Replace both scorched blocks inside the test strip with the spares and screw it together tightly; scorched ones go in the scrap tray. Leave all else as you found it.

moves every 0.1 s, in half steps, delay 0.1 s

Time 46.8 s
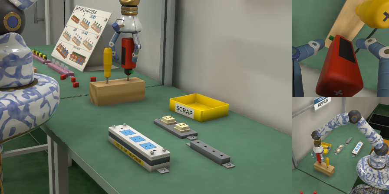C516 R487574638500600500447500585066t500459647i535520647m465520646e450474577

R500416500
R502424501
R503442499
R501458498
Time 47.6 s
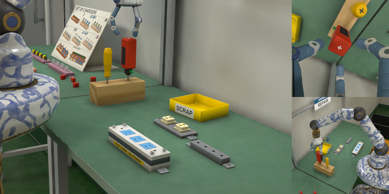C516 R487553638500600500447500585066t500459647i535520647m465520646e445468572

hold
Rt500494502i505503502m495503502
Rt500482503i517510503m483510503
Rt500469502i528516502m472516502
Rt500466498i530517498m470517498
Rt500477497m479512497
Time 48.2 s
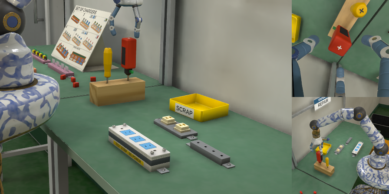C516 R487553638500600500447500585100t500442650i550529650m450529650e445468572

Rt500488497i510506497
hold
hold
hold
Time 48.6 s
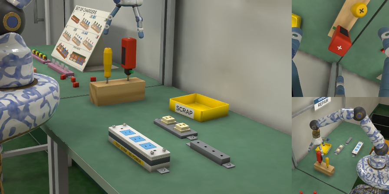C516 R487553638500600500447500585142t500418647i570540647m429541647e445468572

R499500483500510500500t500506500i498499500m503499500
R497504466500520500500t500513500i493496500m508496500
R496508449500530500500t500512500i490494500m510495500
R497512440498536499500t500510500i491495500m509495500
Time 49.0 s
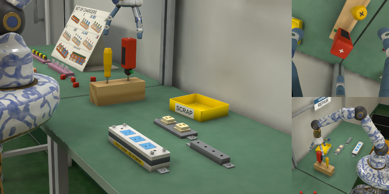C516 R486554635500600500453500588139t500424647i568539647m432539647e444466570

R496516434498538499500t500506500i491495499m509495499
R497518432500538500500t500505500i491495499m509495499
R497518432500538500500t500504500i491495500m509495500
R498518431500540500500t500505500i490494500m510494500
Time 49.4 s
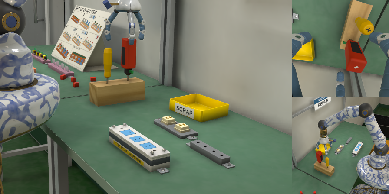C516 R486557622501600500478500598113t500435647i555532647m445532647e439461563

R497516432500540500500t500507500i489494500m510494500
R495516431499538502500t500508500i490494500m510494500
R494516433499538502500t500508500i490494497m510494498
R496518434498538499500t500508500i490494493m510494494
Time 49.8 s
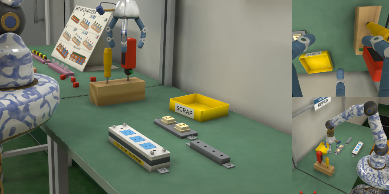C516 R485561607500600500507500600090t500443647i543525647m456526647e435457557

R497518432498538499500t500508500i490494490m510494491
R497516432500540500500t500508500i489494489m511494488
R497516432500540500500t500511494i490494492m510494491
R496518434499538502500t500512490i490495496m510494495
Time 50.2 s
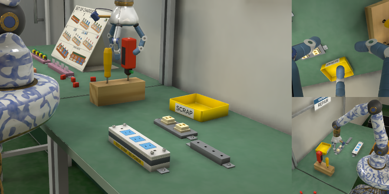C516 R484565593501600500535499594063t500452647i530517637m469518638e431455552

R496518434499538502500t500512488i491495499m509495499
R497518432498540499500t500512491i495497500m509495500
R497516432498540499500t500509495i495497500m505497500
R496516434499538502500t500507498i496497500m504497500
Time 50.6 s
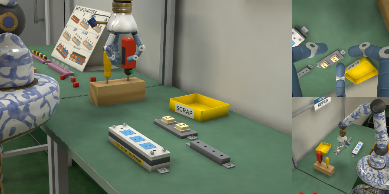C516 R483569579501600500561499579036t500468635i520512633m480512633e429453548

R496518434499538502500t500505499m502499499
R496518434500538500500t500505500
R496516434498538499500t500505500
R497516432498540499500t500506500
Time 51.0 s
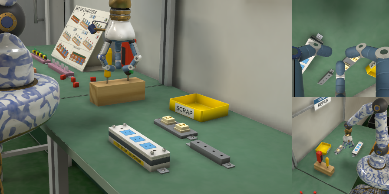C516 R482573564500600500581500559025t500476633i516509633m484509633e428453545

R497518432500540500500t500501499i498499498m502499499
R496518434500538500500t500502498i495497497m505497498
R497520432499538502500t500500499i499500499m500499500
R496524434497538501500t500503500i497499499m502499499
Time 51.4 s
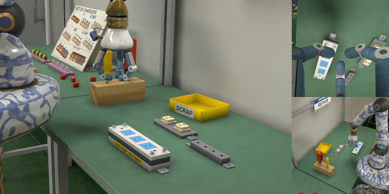C516 R481577550500600501594499534020t500480632i514508632m486508632e428452542

R496546437498538499500t500502501i503502501m497501501
R497568444498532499500t500501501
R498580461500522500500
R498580480500512500500m499501501
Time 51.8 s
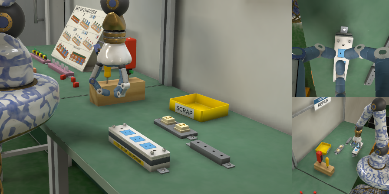C516 R481586537500600500600500508018t500482632i514508632m485508632e437455541

R498566492i500500501
R501548498
R500524500
R499506502
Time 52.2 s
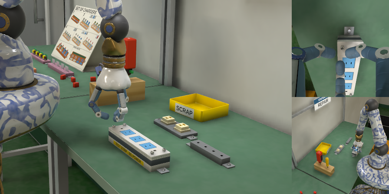C516 R481601534500600500600500502020t500482632i516509633m484509633e452462540

R499500502
hold
hold
R503506502
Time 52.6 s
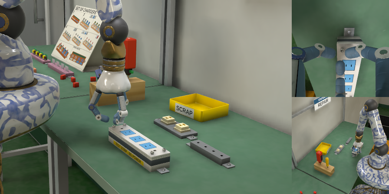C516 R481602534500600500600500502020t500482632i515509633m484509633e453463540

R506514506
R504518505
R502516501
R500510500
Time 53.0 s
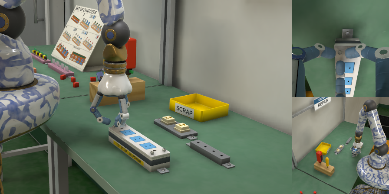C516 R481604535500600500600500502020t500482632i515509633m484509633e455464540

hold
hold
hold
Rt500505500i495497500m504498500
hold
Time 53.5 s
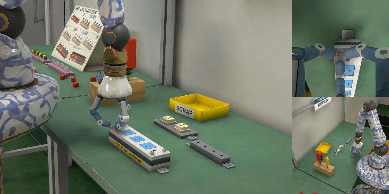C516 R481605535500600500600500502020t500482632i515509633m484509633e457465540

Rt500505500m505497500
Rt500504500i495497500m505497500
Rt500504500i495497500m505497500
Rt500504500i495497500m505497500
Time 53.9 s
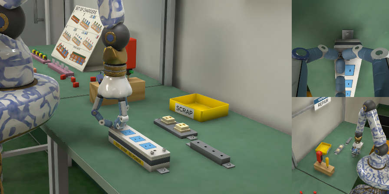C516 R481605535500600500600500502009t500488632i510506633m489506633e457465540

Rt500499500i497498500m505497500
Rt500500499i498499498m501499499
Rt500503497i495497495m504498496
Rt500505497i494497495m504498496
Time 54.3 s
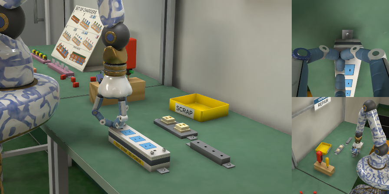C516 R482605535500600500600500502003t500488633i508504634m493504633e457465540

R500494500
R500484500m505497496
R498474499t500506497i494495495m506497495
R497466501i493495495m507496495
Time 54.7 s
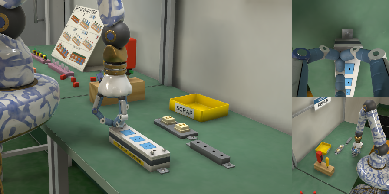C516 R482604535500600500600500502003t500489632i507505633m492504633e455464540

R510466499t500506496i493495494m508496494
R529474494
R554486488
R579498485
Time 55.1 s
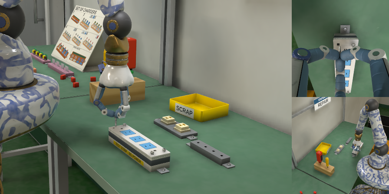C516 R484597534500600500600500502003t500489633i507505633m492504633e450461541

R597506479
R608506477
R611506476
R612506477t500507495i491494493m509495493
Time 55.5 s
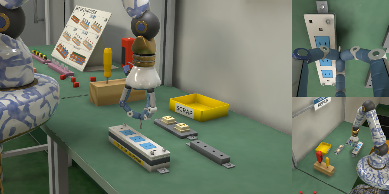C516 R503597530500600500600500503003t500489633i507505633m492504633e459467541

R607508478
R597506479
R575510485i492493493
R550516491
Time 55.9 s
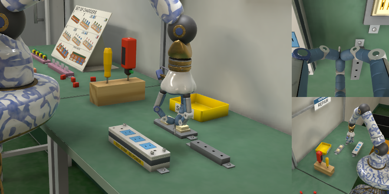C516 R525599525499600500600501503003t500489633i507505633m492504633e471477539

R526518495
hold
R501502498
hold
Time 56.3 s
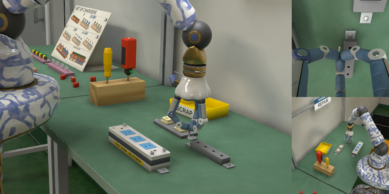C516 R532602524500600500600500503003t500489633i507505633m492504633e475483538

hold
R518500509
R536502515
R533506511
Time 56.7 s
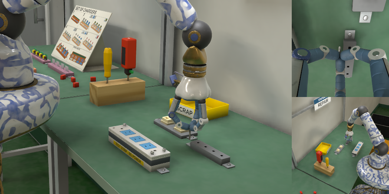C516 R533602524500600500600500503003t500489633i507505633m492504633e476483539

R520508503
R508504498
R503502499
hold
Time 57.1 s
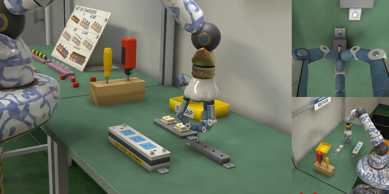C516 R538603525500600500600500503003t500489633i507505633m492504633e478487539

hold
R500502500
R500504500
R501504498
hold
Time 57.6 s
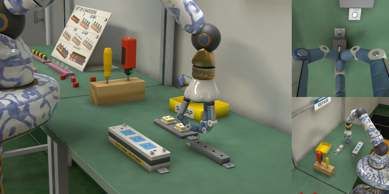C516 R539604526500600500600500503003t500489633i507505633m492504633e478487539

R501502498
hold
R498504499
R497506501
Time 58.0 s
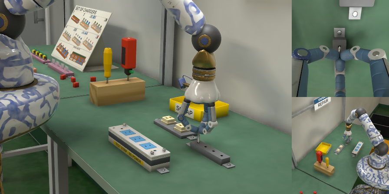C516 R539604525500600500600500503003t500489633i507505633m492504633e479488539

Rt500508494i493493494m508494493
hold
hold
R501508498t500506495i495496496m506496495
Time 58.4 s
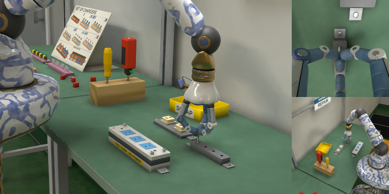C516 R538605525500600500600500503003t500489633i508503633m492504633e479488539

R501516498t500506496i494497496
R501512498
hold
hold
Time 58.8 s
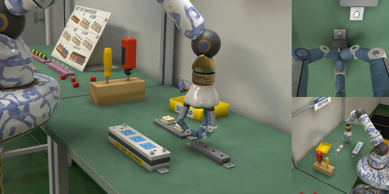C516 R539607525500600500600500503003t500489633i509503633m492504633e480490539

Rt500504497i495498497m505496496
Rt500501499i498499499m502499499
Rt500499500i501500500m499500500
Rt500498500i501501500m499501500
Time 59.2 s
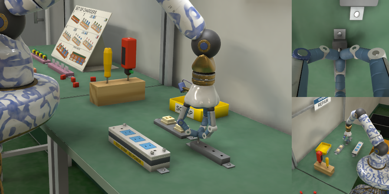C516 R539607525500600500600500503003t500489633i509503633m492504633e480490539

R500500500t500498500i502501500m498501500
Rt500494500i506504500m494504500
Rt500494500i507505500m493504500
hold
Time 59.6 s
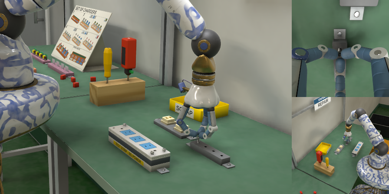C516 R539607525500600500600500503011t500485633i512505633m489506633e480490539

Ri503503500
hold
R500498500
R497488501
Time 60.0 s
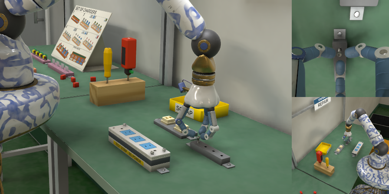C516 R539607525500600500600500503020t500482633i516508633m485509633e480490539

R493478503
R474480508
R452488513
R430494518
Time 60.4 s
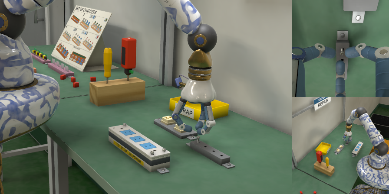C516 R535604526500600500600500503020t500482633i516509633m485509633e478486539

R413494524
R402494527
R396494528
R395492530
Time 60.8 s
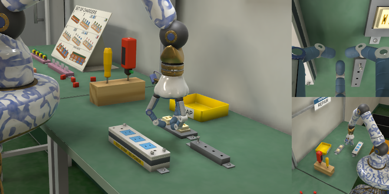C516 R516603531501600500600499503020t500482633i516509633m485509633e469476541

R398492529
R407494525
R421496522
R440500517
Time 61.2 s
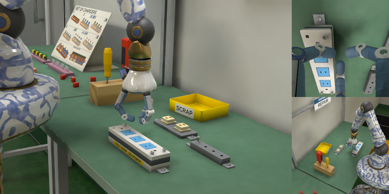C516 R496602537501600500600499502020t500482633i516509633m485509633e459467543

R458502512
R479502504
hold
R500500500499500502500
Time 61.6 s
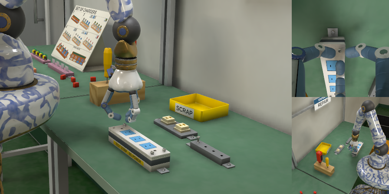C516 R488602539501600500600499502020t500482633i516509633m485509633e455465544

hold
hold
R500508500
R500514500
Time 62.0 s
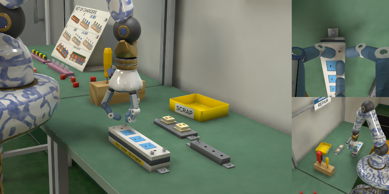C516 R489602539500600500600500502020t500482633i516509633m485509633e456465545

R500518500
R500516500
hold
hold
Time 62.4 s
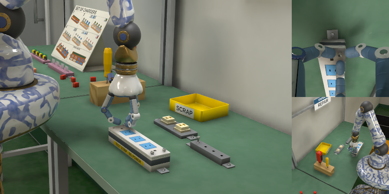C516 R488606539500600500600500503020t500482633i516509633m485509633e459467544

R500500500
hold
Rt500504500i497499500m503499500
Rt500506500i495498500m505497500
hold
Rt500505500i495497500m505497500
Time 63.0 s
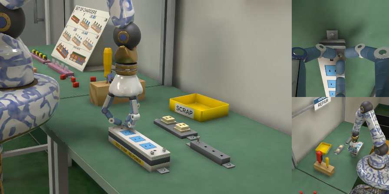C516 R489606539500600500600500503015t500485633i514508633m486508633e459467544

Rt500504500i495497500m505497500
Rt500504500i495497500m505497500
Rt500499500i495497500m505497500
Rt500502498i497498497m503498497
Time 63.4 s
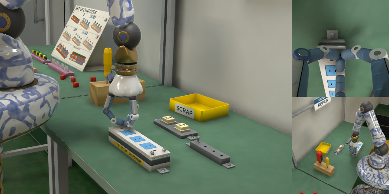C516 R488605539500600500600500502005t500490633i509505634m491505634e459467544

Rt500504497i495497495m505497495
hold
R500500500
R500490500
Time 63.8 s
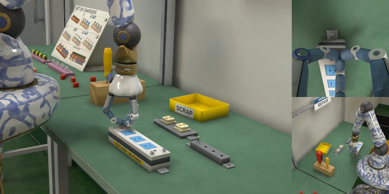C516 R489605539500600500600500503003t500490632i508504633m492504633e459467544

R500480500t500505497i494497496m506497496
R500470500i494496495m506496495
R504466498t500506496i493496495m507496495
R517470492t500505497i494497496m506496496
